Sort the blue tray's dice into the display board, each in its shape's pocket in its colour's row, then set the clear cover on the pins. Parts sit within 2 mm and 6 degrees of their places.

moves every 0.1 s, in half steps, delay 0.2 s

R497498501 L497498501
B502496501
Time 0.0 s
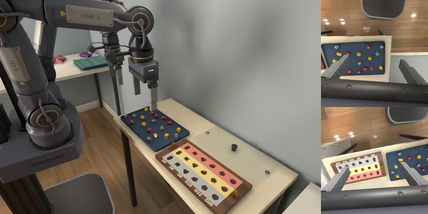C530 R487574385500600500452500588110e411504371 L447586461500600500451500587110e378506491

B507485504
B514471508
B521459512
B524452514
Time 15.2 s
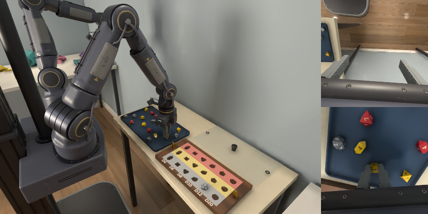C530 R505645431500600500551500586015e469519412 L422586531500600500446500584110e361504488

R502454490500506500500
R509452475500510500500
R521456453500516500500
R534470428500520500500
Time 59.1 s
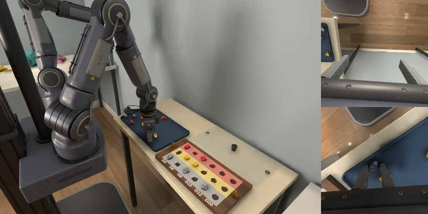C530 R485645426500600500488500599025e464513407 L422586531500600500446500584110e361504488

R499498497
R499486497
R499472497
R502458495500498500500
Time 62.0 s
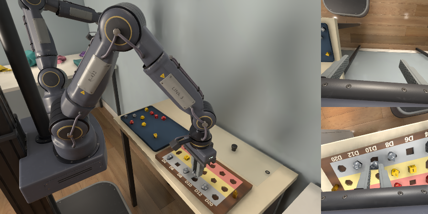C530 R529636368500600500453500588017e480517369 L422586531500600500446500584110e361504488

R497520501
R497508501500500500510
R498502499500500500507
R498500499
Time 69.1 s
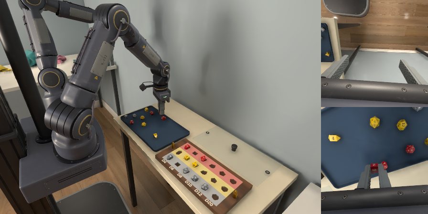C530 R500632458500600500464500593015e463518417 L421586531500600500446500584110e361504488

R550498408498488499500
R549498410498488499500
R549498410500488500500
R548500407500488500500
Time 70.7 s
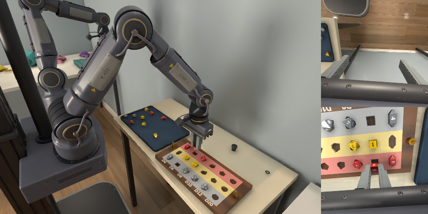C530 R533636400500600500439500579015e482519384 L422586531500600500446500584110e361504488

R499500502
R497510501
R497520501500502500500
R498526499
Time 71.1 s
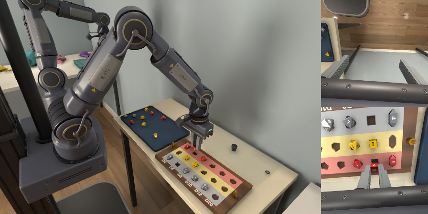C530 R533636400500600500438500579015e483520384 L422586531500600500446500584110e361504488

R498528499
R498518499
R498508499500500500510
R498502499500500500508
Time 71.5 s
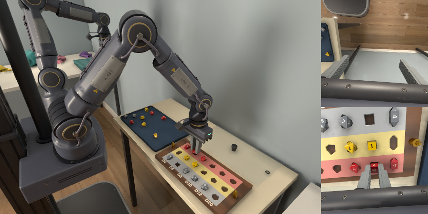C530 R533641400500600500439500579015e485522385 L422586531500600500446500584110e361504488

hold
hold
R498496499
R498484499
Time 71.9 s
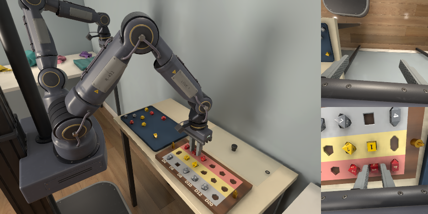C530 R533643400500600500439500579025e486523386 L422586531500600500446500584110e361504488

R498470499
R494460504500496500500
R489458510500492500506
R472472525500486500500
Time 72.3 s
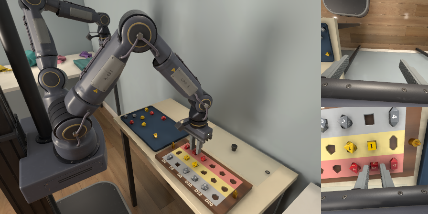C530 R533640400500600500439500579023e484521385 L422586531500600500446500584110e361504488

R453490542500482500500
R436498561500478500500
R424498571500478500500
R421498574500480500500e470484537
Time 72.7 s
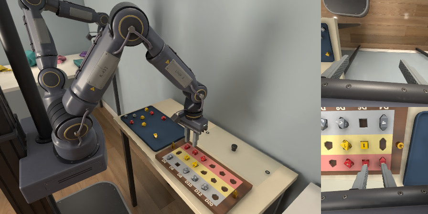C530 R529634404500600500433500574029e479517385 L422586531500600500446500584110e361504488

R420500576500480500500e469486541
R417500577500478500500e471490540
R419498573502480501500e472492538
R419498573502480501500e471494540
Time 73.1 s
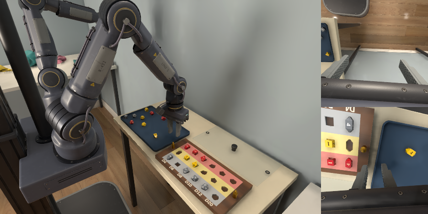C530 R510634422500600500421500561029e472513392 L422586531500600500446500584110e361504488

R417500577500478500500
R420502576500478500500
R423504571502480501500
R433510562502482501500
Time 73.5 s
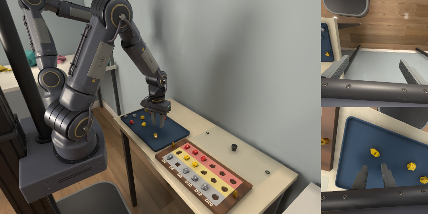C530 R493634439500600500412501547029e465512401 L422586531500600500446500584110e361504488

R448514549500484500500
R466516531500486500500
R482514516502490501500
R493508506
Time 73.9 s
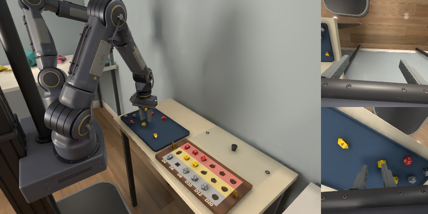C530 R480635451500600500407500536029e460513411 L421586531500600500446500584110e361504488

hold
hold
R499498497
R499502497
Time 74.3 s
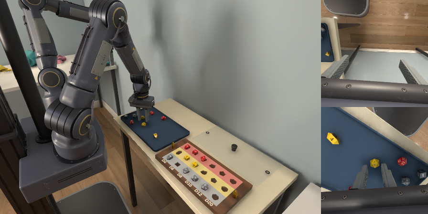C530 R476638455500600500405500531029e460514413 L422586531500600500446500584110e361504488

R499518497
R497534497
R499530497
R499520497
hold
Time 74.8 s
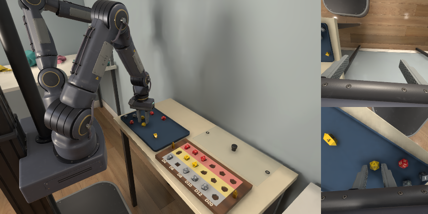C530 R476642455500600500405500531029e461516416 L421586531500600500446500584110e361504488

hold
hold
R501500498500500500471
hold
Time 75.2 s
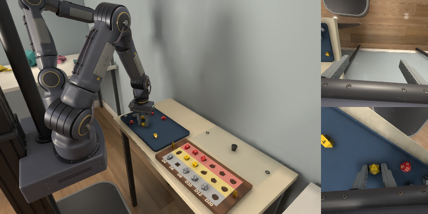C530 R476645454500600500405500531029e462518418 L421586531500600500446500584110e361504488

hold
R498498499
hold
hold
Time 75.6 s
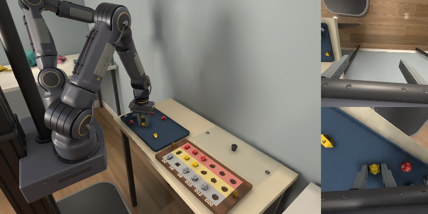C530 R476645454500600500405500531023e462518418 L422586531500600500446500584110e361504488

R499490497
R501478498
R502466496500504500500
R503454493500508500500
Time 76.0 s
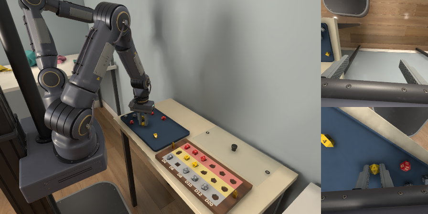C530 R476644454500600500405500531021e462517418 L422586531500600500446500584110e361504488

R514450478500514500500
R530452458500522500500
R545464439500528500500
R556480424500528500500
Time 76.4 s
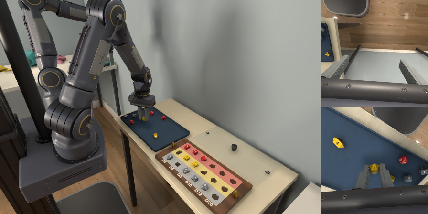C530 R478634452500600500408500538022e460513410 L421586531500600500446500584110e361504488

R562490414500528500500
R566496411498530499500
R565498413498530499500
R565500413500528500500
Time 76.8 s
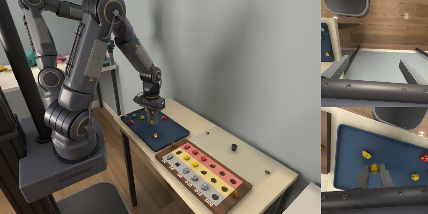C530 R491630435500600501418500557021e462509398 L422586531500600500446500584110e361504488

R562500414500528500500
R565498413500528500500
R562498416498528499500
R565498413498528499500
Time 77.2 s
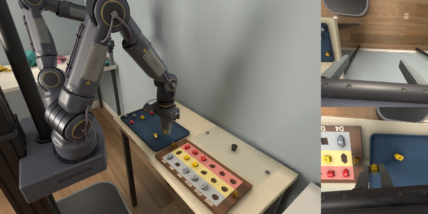C530 R504630419500600500431500572021e467509388 L422586531500600500446500584110e361504488

R564500415500528500500
R565500413500528500500
R565500413501528498500
R562498414499528497500
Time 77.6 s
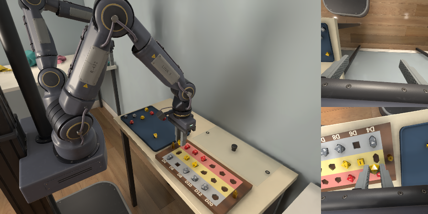C530 R520630398499600500450500586021e471511382 L422586531500600500446500584110e361504488

R562498414498530499500
R564498415500530500500e535526489
R564500415500528500500
R564502415500528500500
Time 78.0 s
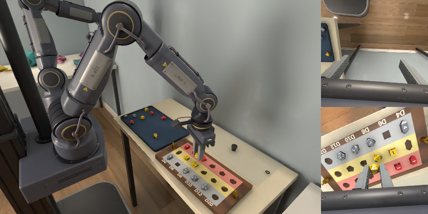C530 R534630380499600500470500595021e478515377 L422586531500600500446500584110e361504488

R557504422499526497500
R546506437499524497500
R530506457500520500500
R518508475500514500500
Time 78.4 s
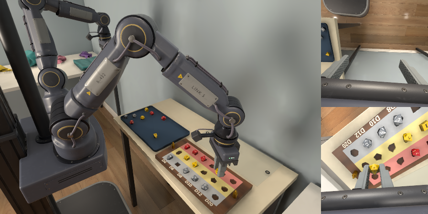C530 R548631362500600500490500600021e486523373 L422586531500600500446500584110e361504488

R508506488499508497500
hold
R498498499500502500500
hold
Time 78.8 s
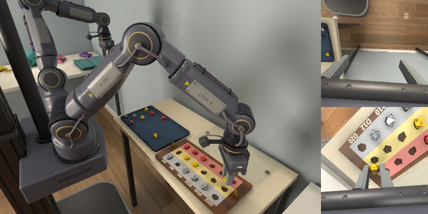C530 R552632357500600500499500600021e490527372 L422586531500600500446500584110e361504488

hold
R497510501500498500500
R497524503
R497532501
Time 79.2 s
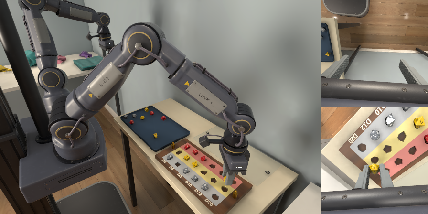C530 R552633357500600500500500600021e490527372 L422586531500600500446500584110e361504488

R498532499
R498528499
R497524501
R497514501
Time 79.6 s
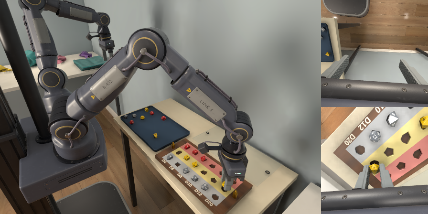C530 R551640357500600500499500600021e493530372 L422586531500600500446500584110e361504488

R498506499500500500510
R498502499500500500508
hold
hold
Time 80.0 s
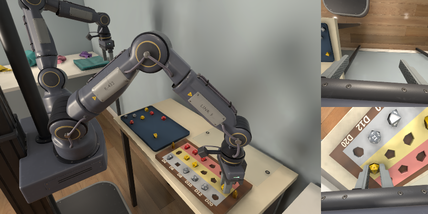C530 R551643357500600500499500600021e495532372 L422586531500600500446500584110e361504488

hold
hold
R498496499
R498484499
R497470501
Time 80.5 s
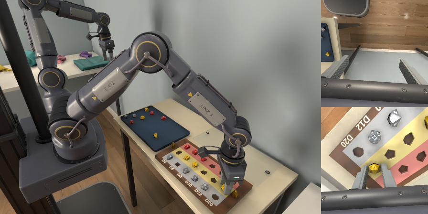C530 R551643357500600500499500600029e495532372 L422586531500600500446500584110e361504488

R496458505
R490454513
R477470531
R464488552
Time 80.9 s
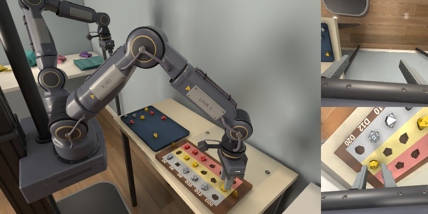C530 R551637358500600500499500600029e492529372 L422586531500600500446500584110e361504488

R449498571
R440498585
R437498588
R436498590
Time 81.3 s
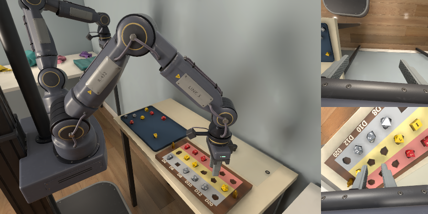C530 R544634368500600500499500600029e486522376 L422586531500600500446500584110e361504488

R439498589500502500500e468476543
R437498592e466480546
R435500591e467484544
R436500590e468486543
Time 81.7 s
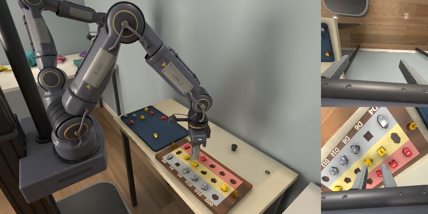C530 R529634390500600500500500600029e478516384 L422586531500600500446500584110e361504488

R438498586e468488543
R439498589
R438498590
R436500590
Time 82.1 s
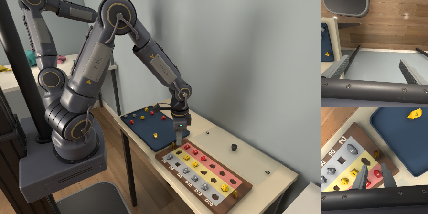C530 R515634410500600499500501600029e471513394 L422586531500600500446500584110e361504488

R436500590502502501500
R439498589
R438498590
R439498587
